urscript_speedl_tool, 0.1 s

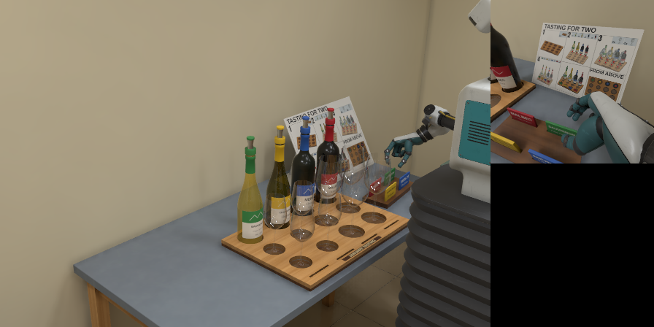R 577 895 2129, -37 84 -40, -78 -5 62, 32, tips 15 23 125, 23 70 126, 6 70 125, -10 40 66, -22 39 59. Base. Camera 989, 0 39 92, 100 0 0

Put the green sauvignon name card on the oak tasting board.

speedl(in_tool([-0.026, 0.006, 0.045, 0.00, 0.00, 0.00]), a=5)
rq_move(169)
set_thumb([0.000, 0.000, 0.000])
set_index([0.000, 0.000, 0.000])
set_middle([0.000, 0.000, 0.000])
set_ring([0.000, 0.000, 0.000])
set_little([0.000, 0.000, 0.000])
set_base([0.000, 0.000, 0.00])
